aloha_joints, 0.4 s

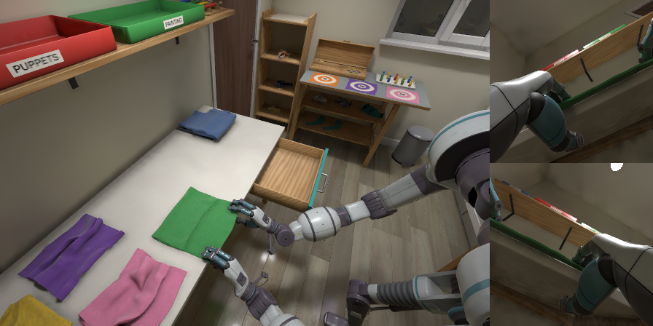R joints 30 20 -41 84 -123 -52 142, 720 -76 776, 98 11 -16, 17 -2 99, 57, tips 21 20 153, 30 97 154, 6 98 155. L joints 27 26 -38 87 -124 -50 146, 713 143 777, 98 -11 -17, -17 -1 -98, 57, tips 21 -20 154, 30 -97 155, 6 -97 155. Torso joints 480. Base. Camera 462 468 1649, 27 -68 -68, -91 -40 4
[0.473, 0.455, -0.661, 1.510, -2.159, -0.875, 2.554, 0.48, 0.021, -0.020, 0.154, 0.030, -0.097, 0.155, 0.006, -0.097, 0.155, 0.516, 0.358, -0.715, 1.465, -2.150, -0.899, 2.477, 0.48, 0.021, 0.020, 0.153, 0.030, 0.097, 0.154, 0.006, 0.098, 0.155, 0.480, 0.000, 0.000, 0.000]

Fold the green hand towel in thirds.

[0.464, 0.458, -0.661, 1.520, -2.157, -0.878, 2.550, 0.46, 0.021, -0.020, 0.154, 0.030, -0.096, 0.155, 0.006, -0.095, 0.155, 0.503, 0.363, -0.716, 1.480, -2.149, -0.902, 2.470, 0.47, 0.021, 0.019, 0.153, 0.030, 0.096, 0.154, 0.006, 0.095, 0.155, 0.480, 0.000, 0.000, 0.000]
